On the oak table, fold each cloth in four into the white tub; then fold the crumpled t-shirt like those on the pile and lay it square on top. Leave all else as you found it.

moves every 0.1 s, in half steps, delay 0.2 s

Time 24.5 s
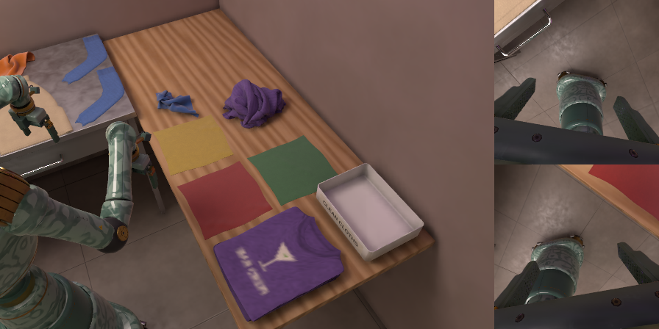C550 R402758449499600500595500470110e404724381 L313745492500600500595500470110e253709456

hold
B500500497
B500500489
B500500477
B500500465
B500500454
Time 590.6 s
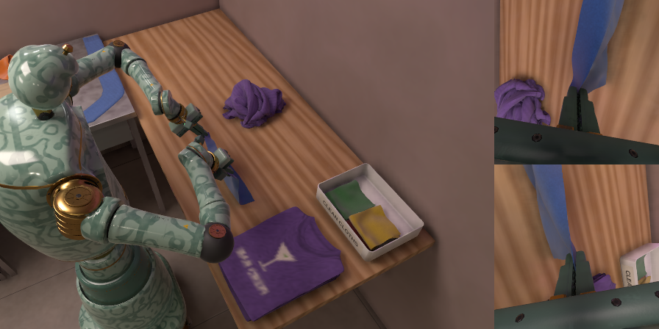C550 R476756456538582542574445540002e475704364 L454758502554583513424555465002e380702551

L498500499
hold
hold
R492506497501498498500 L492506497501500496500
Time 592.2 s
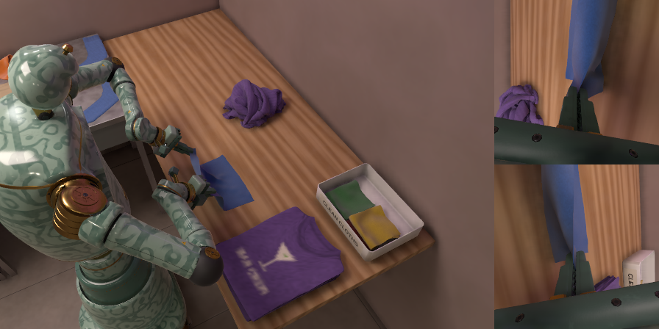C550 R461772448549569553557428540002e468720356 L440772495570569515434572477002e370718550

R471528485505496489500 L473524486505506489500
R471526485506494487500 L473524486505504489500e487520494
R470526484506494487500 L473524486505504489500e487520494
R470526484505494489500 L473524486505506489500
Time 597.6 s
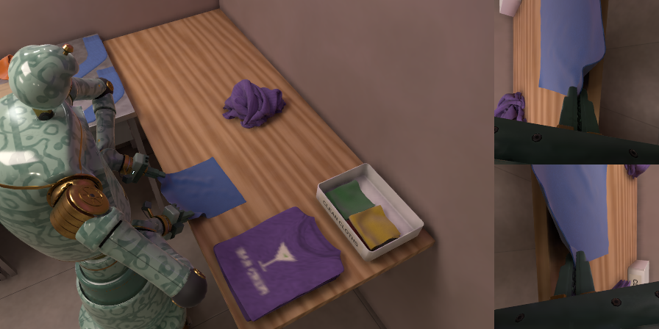C550 R443788437550559563542419541002e458732349 L414788481580559508442580488002e355734544

R517482507487500522500 L516482509487500522500
R517482507487500522500 L516482509488500524500
R516482509488500524500 L514482508488500524500e526456518
R516482509487500525500 L518482510487500525500
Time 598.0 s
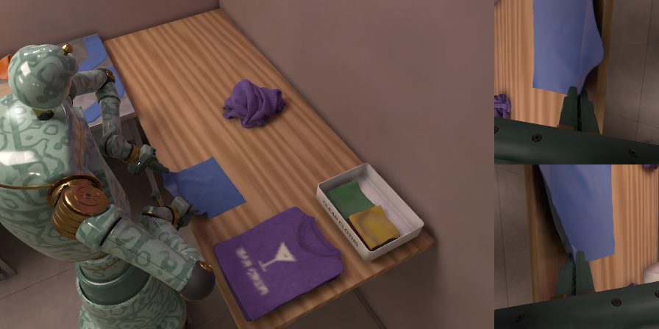C550 R446785439539572558554431548002e464724350 L417784483570572502430569481002e358727549

R519484508486500527500 L519486511486500527500
R520486509485500529500 L519486511487500530500
R520486509485500529500 L519486511487500530500
R519484511485500529500 L519486511485500529500
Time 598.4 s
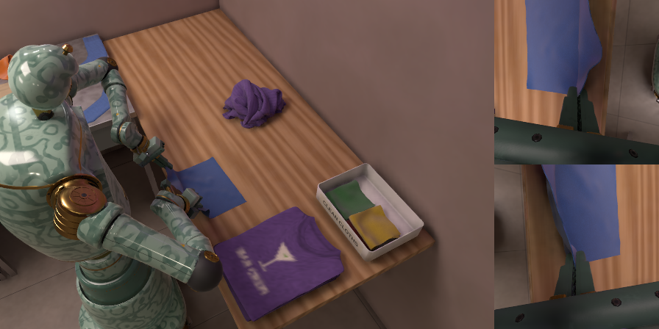C550 R450781441526582551565447554002e469715352 L421781485556583495419553476002e363717552

R519486511485500529500e521448522 L519486511485500529500
R520490509486500527500e517452524 L520488514486500527500
R522492510487500525500 L522494513487500525500
R522494510487500525500 L524496512487500525500
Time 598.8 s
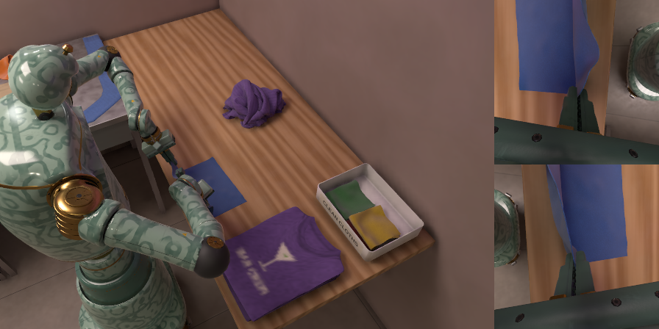C550 R453779443510590542573464558002e474705356 L425779487540591487411535472002e369708554

R523496509487502525500 L522496513487500525500
R522496510487502525500 L522494513488500524500
R524496512488500524500 L524496512488500524500
R524500512491500520500 L524500512489500519500
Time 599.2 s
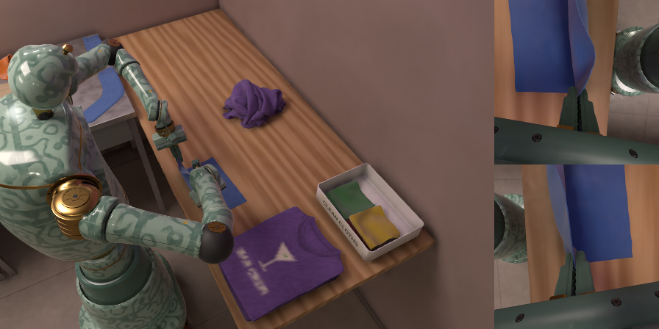C550 R459778445491594532578487561002e476698361 L430777490520595477406513470002e373702554

R524504512493500517500 L522506513491500516500
R522508510492500514500 L522508513492498514500
R522508510492500514500 L522508513492500514500
R524508512492500514500 L524508514492500514500
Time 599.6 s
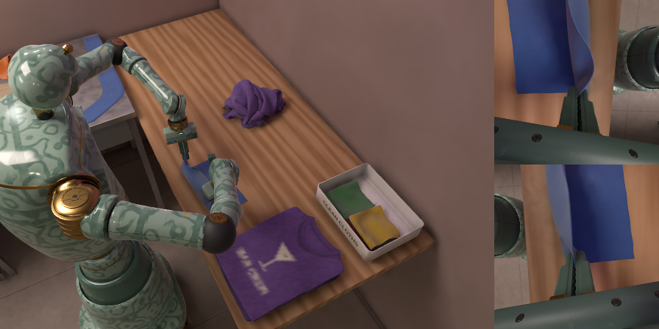C550 R464778448477594526579503561002e477698367 L435778493506595469405496469002e379700552

R525510513492500514500 L524510514494500513500
R526514511495500511500 L526514516495500511500
R526518511495502507500 L526518516497500508500
R528520512497502505500 L527522514498500506500
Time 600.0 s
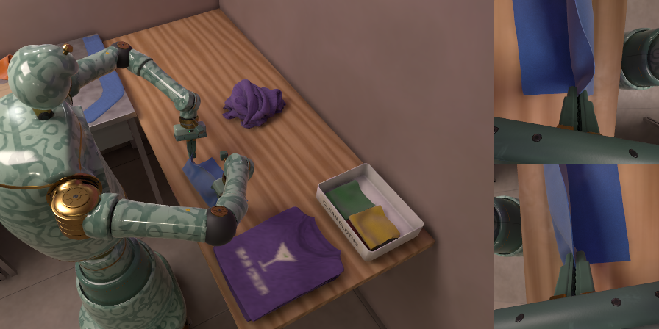C550 R469779450468592521578513561002e477700373 L440779495498593464406486470002e383702549

R525522513497500505500 L527522514498498506500
R524522512 L524520514
R520520509 L521520512
R519520508 L518520510
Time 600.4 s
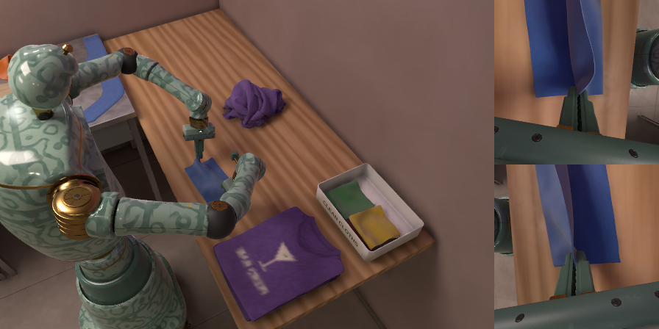C550 R475784453462591518578520560002e476705380 L446784499492592461407479470002e389706545

R517518507 L516518509
R509512504 L510512507
hold
R500498500500500500500
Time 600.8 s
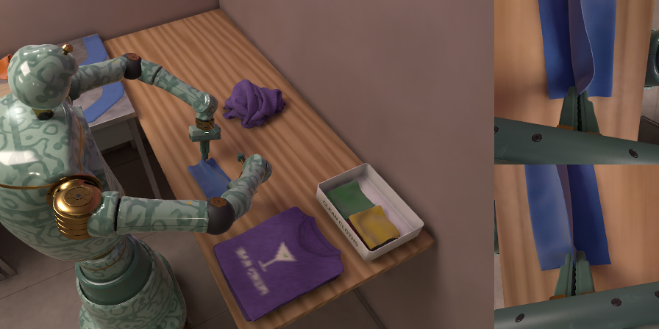C550 R479788455462591518577521560002e475708385 L450788501491592461407478470002e391709541

L498498499
hold
R501500498500500500518 L500500500500502500518
R503502500 L502502501
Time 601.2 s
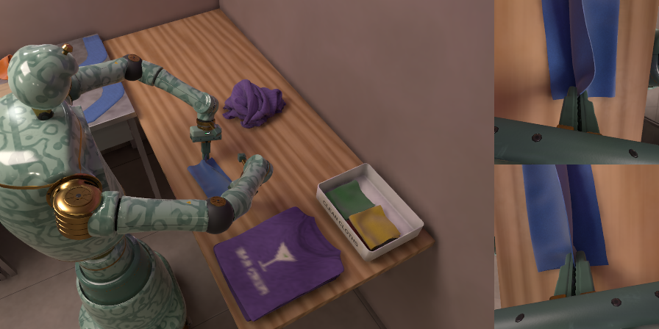C550 R480789456462591518577521560002e474709385 L451789501492592462407479469002e392709541

R504502501500500500519 L503502502500500500516
R507498505501500498500 L508498503502500497500
R508494506505500493510 L509494504503500492510
R509492504504500491500 L508492506504500491500
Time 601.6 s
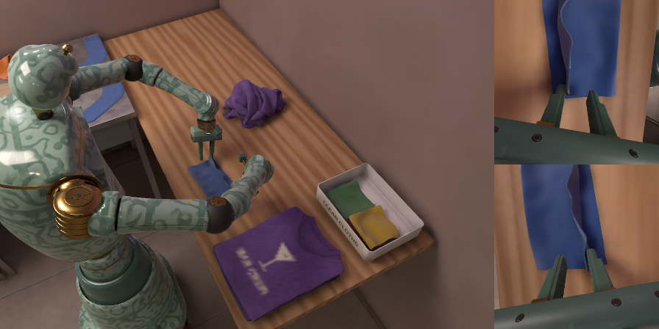C550 R481790456462591518577521560030e474709386 L451790502491592462407479470030e392710541

R509488504504500491505 L507488507506500492500e496484509
R508476503506500487500 L506476509505500489500e490476518
R503462502509500484505e512466472 L504462512508500486500
R502454501509500484500e511460471 L501454513509500484500
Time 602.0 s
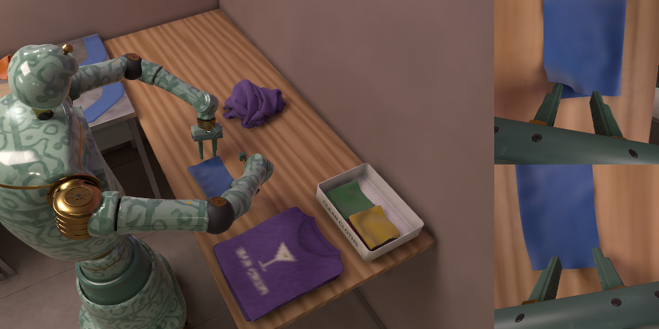C550 R482789457466592520578516560045e475708385 L453788503496593464406484470040e391708542

R500456503509500484500 L500456510509500484500
R502474501 L498474506504500491500
L500490503501500496500
R500498500500500500500
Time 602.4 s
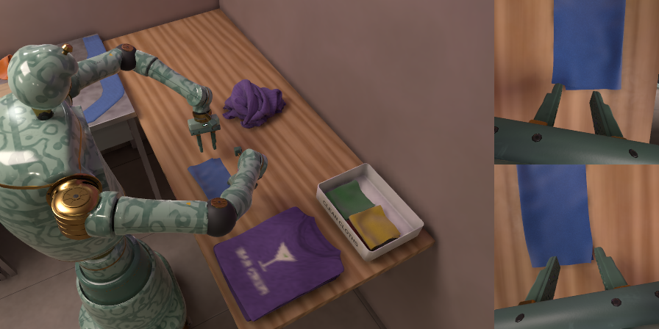C550 R483780457478594526579502561050e477701378 L454780506507595470405497469040e387702547

hold
hold
R494498505499488494508 L496488509498494496500
R486498512496478488515 L494476523497488490500
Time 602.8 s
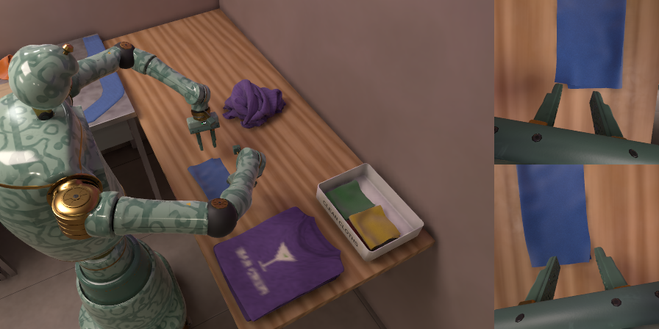C550 R484779457479594527579500561050e477700378 L454779506509595470405499469040e386701548

R481496516496472485500 L492468529495484487500
R482496515496472485508 L490468528495486487500
R484496513496472485500 L493470527494486488500
R485496514497472483507 L493470527494486488500
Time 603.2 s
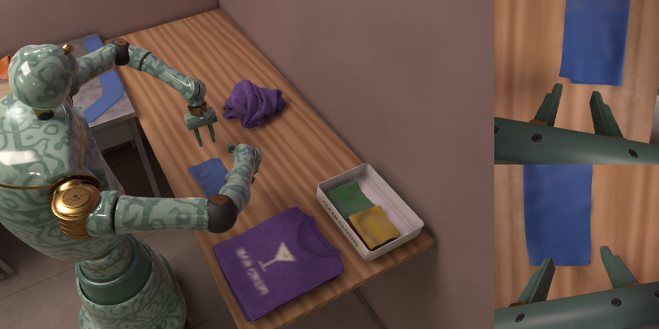C550 R482778459482596522571496571065e477699381 L453775510516594469407504462040e380699551

R484496516497472483500 L492470529495486487500
R482496515496472485504 L492470526496486488500
R481502513495468489500 L487478518497490490500
R484508513496466492503 L484488513
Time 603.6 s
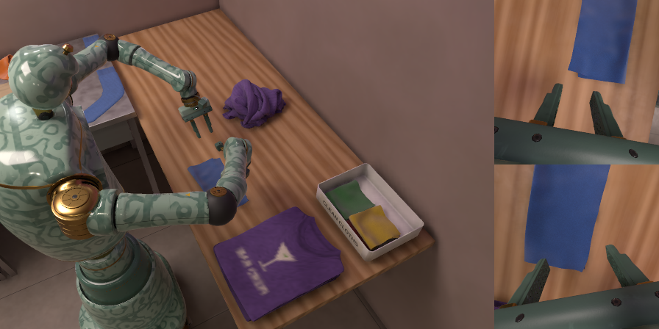C550 R479778462489598517554491584080e477698385 L452768516528590468413511453040e371698556

R484512513496466495500 L480494511500498497500
R482512512496466495504e495502528 L481494509501498496500
R482510512496468495500 L481494509
R481510513496466495503 L480494508501498496500
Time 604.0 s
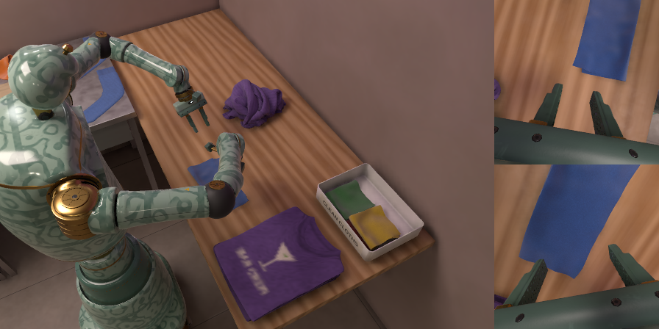C550 R475779465492599512531491595087e476699391 L449765519534589468416514448040e364697558

R482510512496466495500 L480494511
R482512512495466494504 L480494511500498497500
R484510513495466494500 L481492509501498496500
R484510513496466495503 L481494509
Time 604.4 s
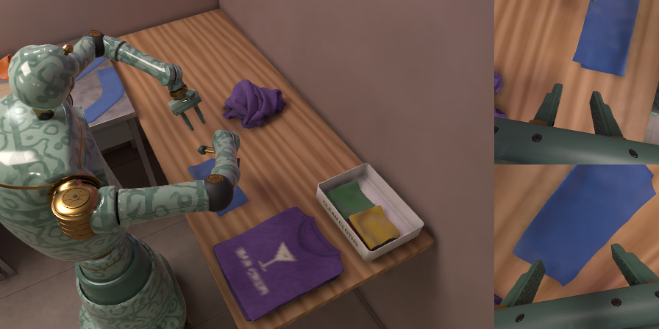C550 R471782468493599508507493599094e474700396 L445764521537588470417517447040e358696559

R484510513497466493500 L481494509501500496500
R484512513497466493504 L480494511501498496500
R481512513496466495500 L479492509
R482510512496468495503 L480492511500498497500
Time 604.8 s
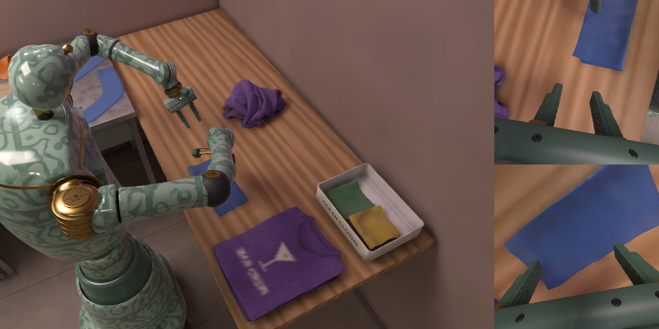C550 R468784471496600504481496598101e472702401 L441763524540587470418520446040e352696560

R484510513496468495500 L481494509501498496500
R485512511496468495500 L483494507
R490514508498480496500 L488496504
R497518500
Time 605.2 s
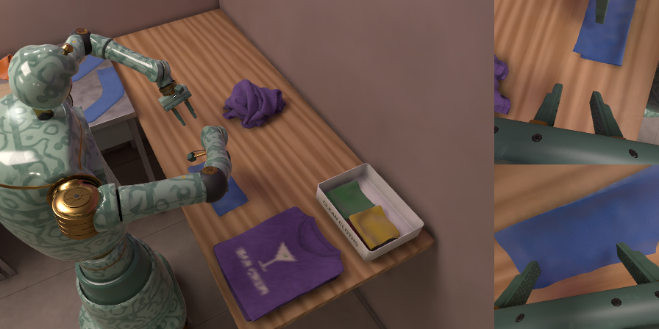C550 R465786473499600501460499592108e470704406 L438762526543586471419522445040e346695561

R500522500 L500500500
R500522500500500500500
R498522499
R500520500
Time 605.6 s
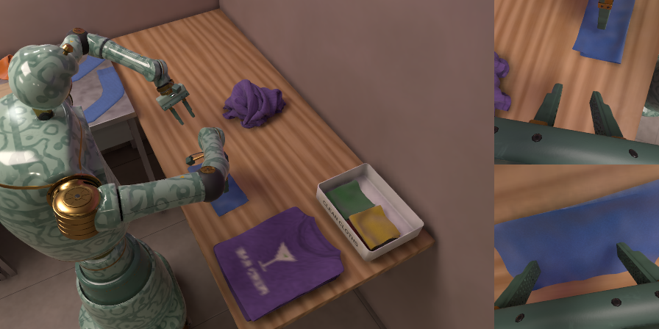C550 R463790474501600499450501586108e468707408 L436761526543585471420523445040e344695561

R500520500
R501520498
R500512497
R498504499
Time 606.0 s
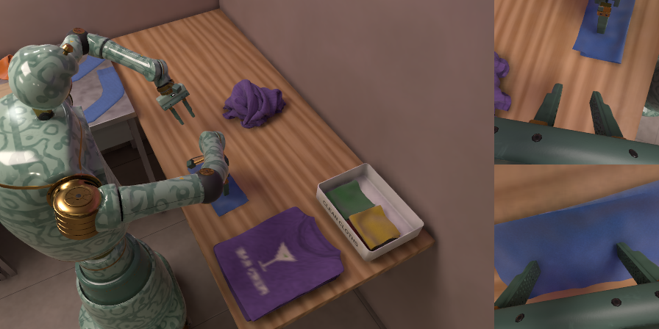C550 R463795475500600499450501586108e467710409 L436761526543585471420522445040e345695561

hold
hold
hold
hold
R500504500
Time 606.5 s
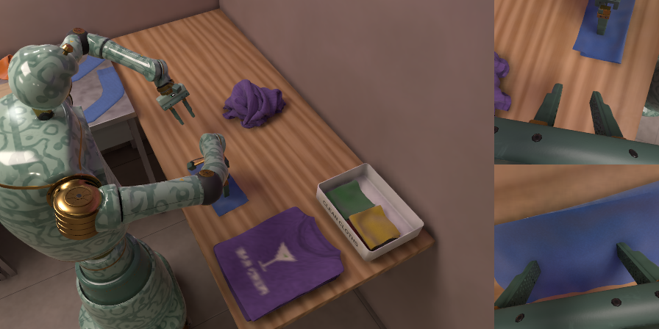C550 R463797475500600500450500586108e466711409 L436761526543585471419522445040e345695561

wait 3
R495502497498510499500
R492502494498518499500
R492502494500522500500e502492501
R493502493500524500500
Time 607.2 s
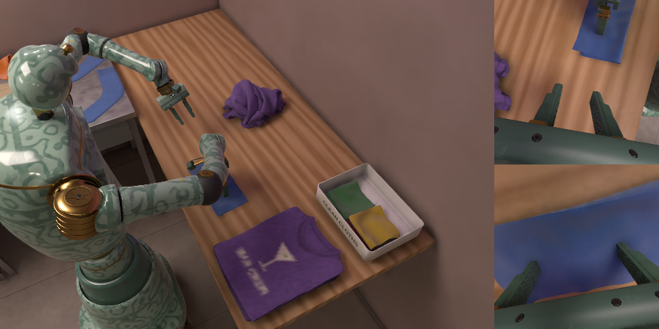C550 R463797475500600500452500588108e466711409 L436761526543585471419522445040e345695561

R493502493498524499500
R493502493498524499500
R493502493500522500500
R493504493499524502500
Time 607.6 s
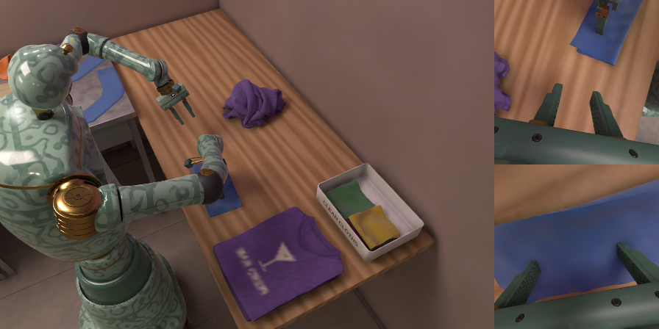C550 R461797473500600500468500595108e467710408 L436761526543585471420522445040e345695561

R493502493499524502500
R494502491500524500500
R495502489498522499500
R492502490500524500500
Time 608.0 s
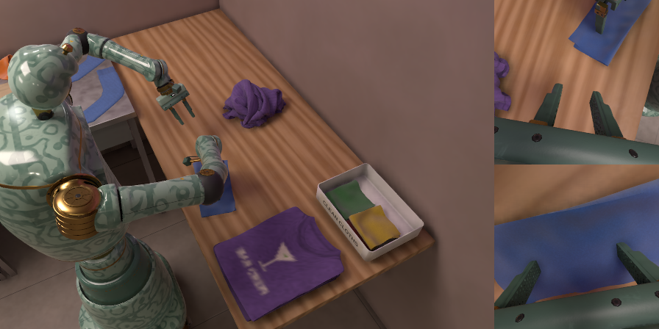C550 R460797472500600500484500599108e467709408 L436761526543585471419522445040e345695561

R491504491500524500500
R492504490500524500500
R492504490500524500500
R495504489500524500500
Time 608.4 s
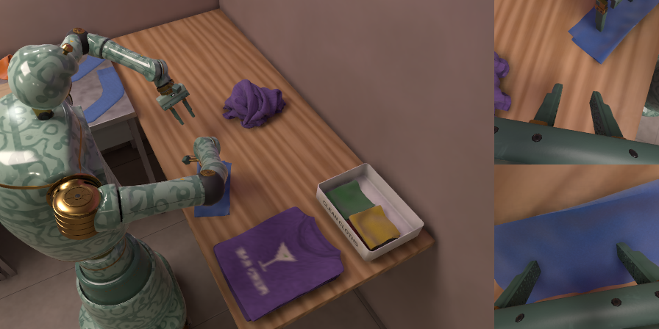C550 R458797471500600500501500600108e468709407 L436761526543585471419522445040e345695561

R495504489500524500500
R494504488500522500500
R494504488500522500500
R494504488500524500500e505492496
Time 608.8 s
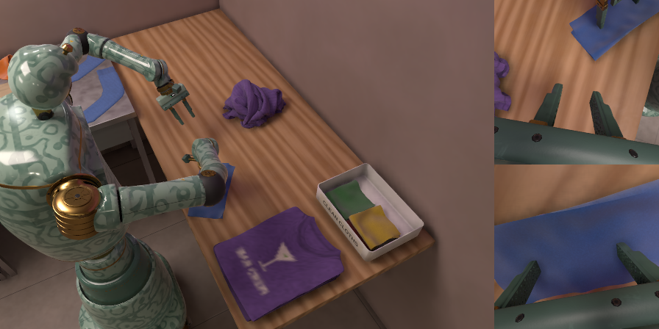C550 R457797469500600499517501598108e469708406 L436761526543585471419522445040e345695561

R494504488502524501500
R494504488500524503500
R494504488500524500500
R494504488500524500500
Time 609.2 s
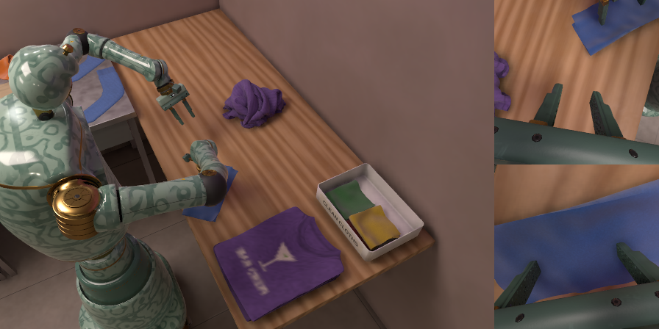C550 R456797467500600499533501594108e470706405 L436761526543585471419522445040e345695561

R495504487500524500500
R496504485502524501500
R496504485500524500500
R496504485500524500500
